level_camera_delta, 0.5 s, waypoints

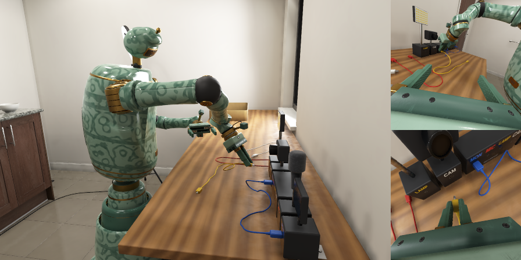R 204 395 1029, 51 80 -31, -51 -1 -86, 15. L 34 353 1343, 21 7 -97, -98 0 -21, 110. Base. Camera 468, -1 24 97, 100 3 0

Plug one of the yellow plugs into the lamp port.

R526510550501462501485 L500500500 B500500500
